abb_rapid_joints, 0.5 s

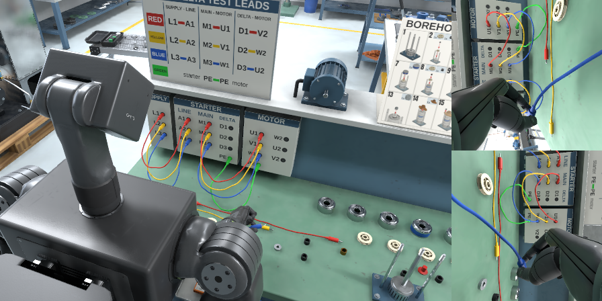R joints -18 11 -26 140 -38 -68 -13, 399 -180 106, 44 -59 -68, 88 45 17, 2, tips 11 28 105, 13 49 106, 6 37 54, -8 36 48, -18 34 44. L joints -16 13 -27 137 -37 -70 -12, 402 175 90, 42 59 -69, -88 46 -13, 2, tips 12 -29 105, 13 -50 106, 6 -38 55, -8 -36 48, -18 -35 44. Torso joints 801. Base. Camera -260 -311 889, 75 25 -61, 33 -94 2
T_ROB_R: MoveAbsJ [-17.8,11.2,-25.8,139.5,-38.4,-67.6,-13.3], vmax, fine, tool0;
T_ROB_R: g_MoveTo 2.2;
T_ROB_R: Set_thumb [10.7,28.2,104.5];
T_ROB_R: Set_index [13.2,48.5,105.8];
T_ROB_R: Set_middle [5.8,37.5,53.8];
T_ROB_R: Set_ring [-8.3,35.9,48.0];
T_ROB_R: Set_little [-18.3,34.4,43.5];
T_ROB_L: MoveAbsJ [-15.5,13.2,-27.4,136.8,-36.6,-69.8,-11.7], vmax, fine, tool0;
T_ROB_L: g_MoveTo 1.8;
T_ROB_L: Set_thumb [11.9,-29.2,104.8];
T_ROB_L: Set_index [13.0,-49.7,106.2];
T_ROB_L: Set_middle [5.6,-37.5,54.6];
T_ROB_L: Set_ring [-8.5,-36.0,48.4];
T_ROB_L: Set_little [-18.4,-34.6,44.2];
Set_torso [801.1];
Set_base [0.0,0.0,0.0];

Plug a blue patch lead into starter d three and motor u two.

T_ROB_R: MoveAbsJ [-3.6,30.4,-17.7,139.4,-1.3,-60.9,-27.2], vmax, fine, tool0;
T_ROB_R: g_MoveTo 0.0;
T_ROB_R: Set_thumb [12.8,40.3,100.5];
T_ROB_R: Set_index [14.8,35.7,100.9];
T_ROB_R: Set_middle [5.7,37.5,53.1];
T_ROB_R: Set_ring [-8.4,36.2,47.7];
T_ROB_R: Set_little [-18.2,35.5,42.8];
T_ROB_L: MoveAbsJ [2.5,13.4,-35.2,130.6,-19.4,-68.1,-26.4], vmax, fine, tool0;
T_ROB_L: g_MoveTo 0.0;
T_ROB_L: Set_thumb [14.0,-42.2,100.7];
T_ROB_L: Set_index [15.1,-35.8,101.1];
T_ROB_L: Set_middle [5.6,-37.5,52.6];
T_ROB_L: Set_ring [-8.5,-36.2,48.1];
T_ROB_L: Set_little [-17.9,-34.4,43.6];
